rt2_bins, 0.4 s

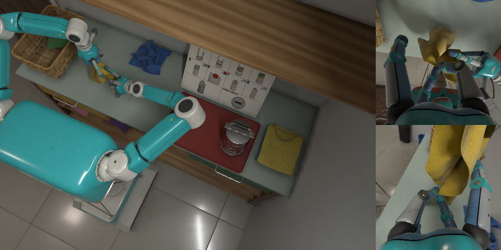R 404 15 148, 9 88 -46, 92 -25 -31, 0, tips 0 -6 125, 76 0 122, 0 1 126, -82 0 119. L 415 76 259, -1 0 -100, 80 -60 -1, 0, tips 0 10 121, 75 0 122, 0 -3 122, -76 0 121. Base. Camera -44 -583 1330, 31 14 -94, 40 -92 0

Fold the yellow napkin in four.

0 128 124 133 109 116 140 255 128 128 128 128 128 128 128 128 128 128 128 128 128 137 120 128 127 139 255 128 128 128 128 128 128 128 128 128 128 128 128 128 128 128
